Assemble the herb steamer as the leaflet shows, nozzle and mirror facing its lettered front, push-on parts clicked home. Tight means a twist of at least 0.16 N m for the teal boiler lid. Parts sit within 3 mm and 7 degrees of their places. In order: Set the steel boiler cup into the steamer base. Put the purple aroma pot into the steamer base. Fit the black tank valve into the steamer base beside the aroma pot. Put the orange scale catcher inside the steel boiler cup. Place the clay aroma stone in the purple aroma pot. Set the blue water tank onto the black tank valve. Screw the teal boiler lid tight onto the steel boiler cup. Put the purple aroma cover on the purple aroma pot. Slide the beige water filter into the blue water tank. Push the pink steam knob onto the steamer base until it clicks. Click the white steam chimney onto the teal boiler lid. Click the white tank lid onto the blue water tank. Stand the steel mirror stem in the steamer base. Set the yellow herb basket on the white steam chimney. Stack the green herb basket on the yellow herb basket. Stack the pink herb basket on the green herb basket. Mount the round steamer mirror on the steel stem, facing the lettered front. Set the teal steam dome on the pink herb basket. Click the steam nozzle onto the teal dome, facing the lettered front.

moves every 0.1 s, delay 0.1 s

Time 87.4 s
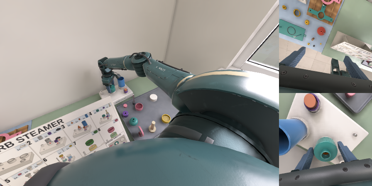C546 R446629382500600500496500400068e504552339 L363540239500600500572500569110e396495172 E457546

R500501500501449500500
R500500500501449501500
R499500500500450501500
R500500501500450500500
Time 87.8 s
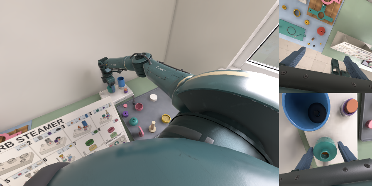C546 R446629382499600500567500426068e504553340 L363540239500600500572500569110e396495172 E457546

R499500500501450500500
R499500499501449500500
R500500500501454500500
R500500500500463500500
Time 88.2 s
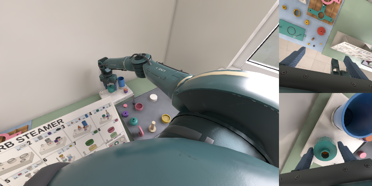C546 R445629382499600500600500492068e504554339 L363540239500600500572500569110e396495172 E457546

R500500500500475500486
R500500500500488500500
hold
R500500500
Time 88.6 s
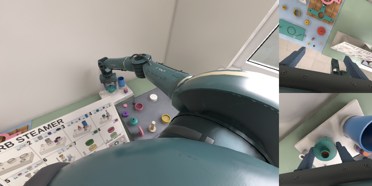C546 R445629382499600499597501523058e503554339 L363540239500600500572500569110e396495172 E457546

hold
hold
R501500500500507500500
R501501500500519500500
R501501500500532499500
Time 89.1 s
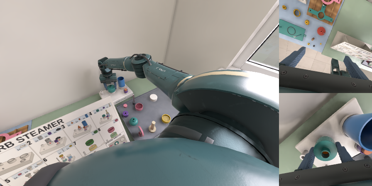C546 R445629382499600499599501515058e504554339 L363541239500600500572500569110e396495172 E457546

R501501500499543499500
R501501500499549500500
R502501500499550500500
R502501500499550499500e498497500
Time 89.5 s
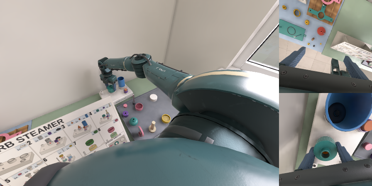C546 R445629382499600500582501443058e504554339 L363541239500600500572500569110e396495172 E457546

R502501500499550499500
R502501500499550499500
R502501500499550499500
R502501499499546499500
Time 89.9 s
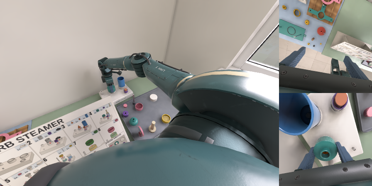C546 R445629382499600500521500402058e503553339 L363540239500600500572500569110e396495172 E457546

R502501499499537500500
R502500499499525500500
R502500499499512499500
hold
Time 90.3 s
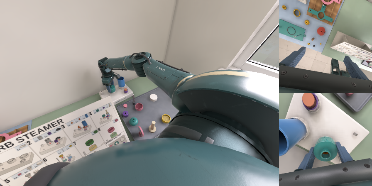C546 R445629382499600500484500401058e504553339 L363540239500600500572500569110e396495172 E457546

hold
R501500500500501500510
R501498500
R501490500
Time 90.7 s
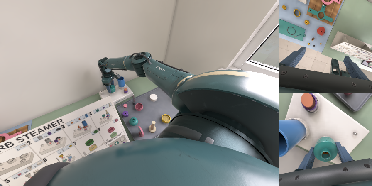C546 R446629382499600500483500401062e504553339 L363540239500600500572500569110e396495172 E457546

R499482500500500499500
R500477499500499499500
R501476497
R506478491500498500500
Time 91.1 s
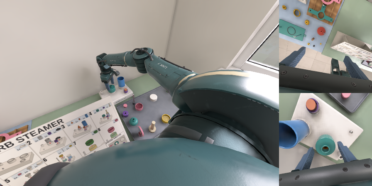C546 R446620382500600500483500401068e507547342 L363540239500600500572500569110e396495172 E457546

R511482482500496500500
R518491471500494500500
R523500463499492500484e539486511 Le500500499
R526508460499491500500
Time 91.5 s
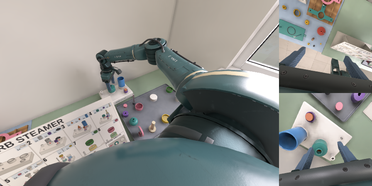C546 R453616370500600501492501400067e521540347 L363540239500600500572500569110e395495172 E457546

R526514460499491500500
R525519461499490500500
R524522461500489500500
R524523462500490500500
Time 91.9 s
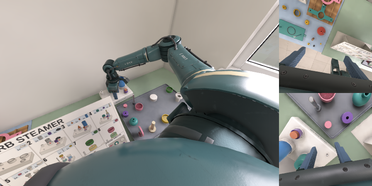C546 R463622355500600500505500400052e532540348 L363541239500600500572500569110e395495172 E457546

R524523463499491500500
R523523466499492499500e511506500
R520520469500493500500e509503500
R516516475500495500500
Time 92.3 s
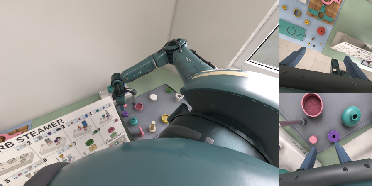C546 R473632339500600500518500402052e539543349 L363540239500600500572500569110e395495172 E457546

R511511482499497500500
R505506490
hold
R500500500
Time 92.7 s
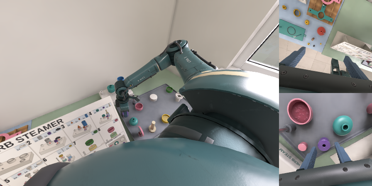C546 R478636333500600500522500402052e541544349 L363540239500600500572500569110e396495172 E457546

hold
R500501501
R499506502
R498512504501500499500
R499514503
R500513501500500500500
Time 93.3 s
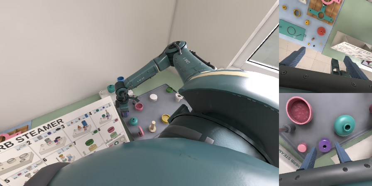C546 R477639334500600500522500402052e540545349 L363540239500600500572500569110e396495172 E457546

R500507500
hold
hold
R500500500500500500480
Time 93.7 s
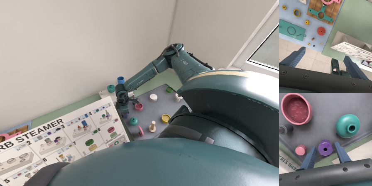C546 R477642334500600500522500402052e539547348 L363540239500600500572500569110e396495172 E457546

hold
hold
hold
hold
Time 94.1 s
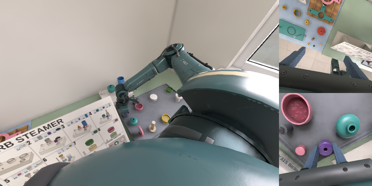C546 R477642334500600500522500402038e539547348 L363540239500600500572500569110e396495172 E457546

hold
R500500500500500500492
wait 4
R500493505
R500486512
R499479521
R498474530
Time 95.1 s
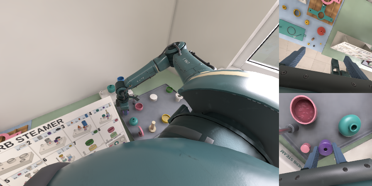C546 R477638337500600500522500402038e540546349 L363540239500600500572500569110e396495172 E457546

R497470538
R496468542
R496469545
R496474546
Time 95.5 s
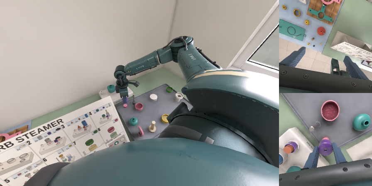C546 R475625354500600500522500402038e544541348 L363540239500600500572500569110e396495172 E457546

R496483547e492493500
R497491546
R498496538
R498500526
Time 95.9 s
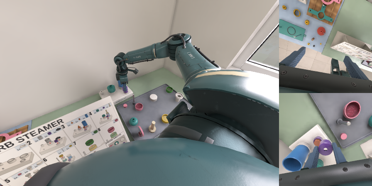C546 R474618376500600499522499402038e539539349 L363540239500600500572500569110e396495172 E457546

R499501514
hold
hold
R500500500
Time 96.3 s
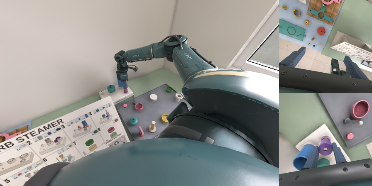C546 R474618379500600500522500402038e537540349 L363540239500600500572500569110e396495172 E457546

hold
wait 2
R500507500500500501500
R500513499499500502500
R502514500498500508500
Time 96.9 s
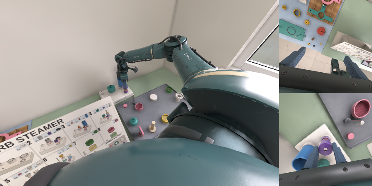C546 R474620379499600500522500402038e537540349 L363540239500600500572500569110e396495172 E457546

R504512501497500514500
R504508501498500511500
R501505500499500504500
R497503499
